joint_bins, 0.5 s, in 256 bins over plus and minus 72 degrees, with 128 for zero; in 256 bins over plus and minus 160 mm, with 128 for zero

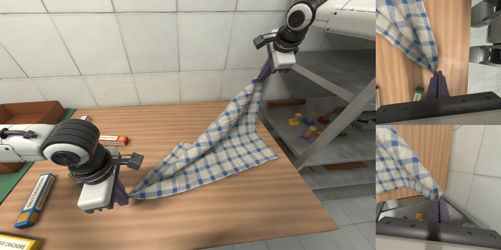R joints 118 44 -114 75 88 -70 -52, 665 -365 249, 49 -15 -86, 85 -9 51, 2. L joints 99 46 -106 132 89 -79 1, 320 162 62, 0 0 -100, -100 -10 0, 2. Torso joints 343. Base. Head -6 43. Camera 152 -9 498, 73 -8 -68, -11 -99 0

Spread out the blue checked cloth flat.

126 128 128 127 127 131 129 0 128 128 128 128 128 128 128 0 128 128 128 128 128 128
